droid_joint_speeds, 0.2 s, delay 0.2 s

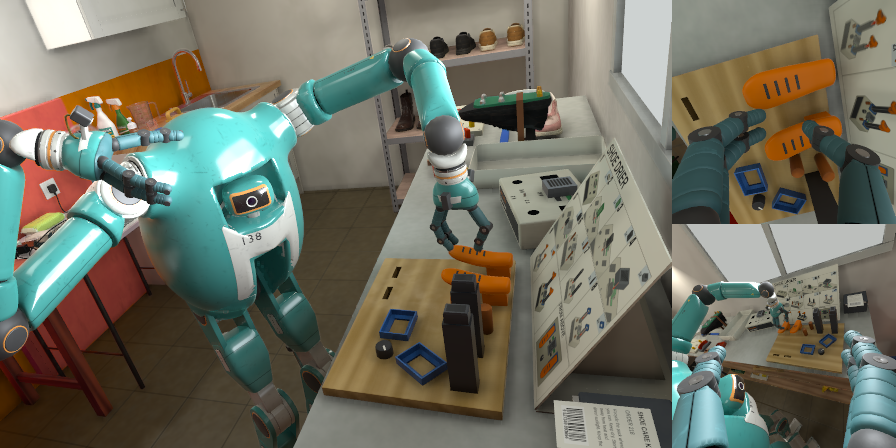R joints 37 67 48 137 -63 85 -53, 295 -225 445, 54 76 -37, 68 -65 -34, 126, tips 0 -75 146, 12 74 147, -12 74 147. L joints 111 56 -104 88 -75 72 56, 534 203 124, 4 7 -100, 99 10 4, 40, tips 0 29 146, 12 -28 146, -12 -28 146. Torso joints 469. Base. Camera 1031 -527 644, -69 57 -44, 70 69 -20

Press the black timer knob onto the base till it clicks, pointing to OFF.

[0.00, 0.00, 0.00, 0.00, 0.00, 0.00, 0.00, 0.00, 0.000, 0.000, 0.000, 0.000, 0.000, 0.000, 0.000, 0.000, 0.000, 0.03, -0.52, 0.09, -0.23, 0.12, -0.04, 0.90, 0.68, 0.000, 0.000, 0.000, 0.000, 0.000, 0.000, 0.000, 0.000, 0.000, 0.000, 0.000, 0.000, 0.00]
